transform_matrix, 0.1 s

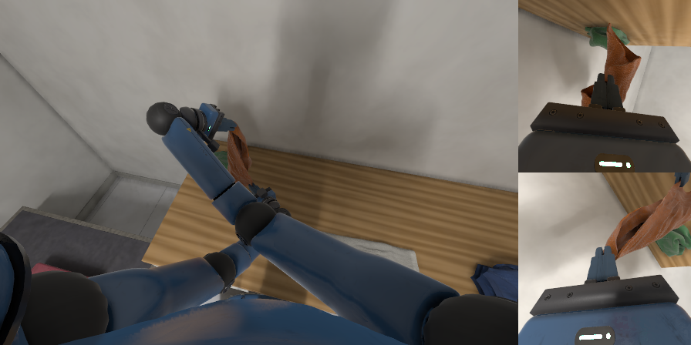R 606 120 1305, 60 -54 -59, -36 48 -80, 3. L 592 59 959, 78 55 -31, -58 82 0, 4. Base. Head 3 54. Camera 103 4 1758, 58 3 -81, 5 -100 0
right matrix: -0.717 -0.357 0.599 0.606 -0.691 0.480 -0.541 0.120 -0.094 -0.802 -0.590 1.305; gripper: 0.003
left matrix: -0.255 -0.578 0.775 0.592 -0.182 0.816 0.549 0.059 -0.950 -0.001 -0.313 0.959; gripper: 0.004
base: 0.000 0.000 0.000
head: 0.051 0.950

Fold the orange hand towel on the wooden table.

right matrix: -0.717 -0.355 0.600 0.606 -0.690 0.480 -0.541 0.120 -0.096 -0.802 -0.589 1.305; gripper: 0.002
left matrix: -0.254 -0.578 0.775 0.592 -0.182 0.816 0.549 0.059 -0.950 -0.002 -0.312 0.959; gripper: 0.006
head: 0.050 0.950
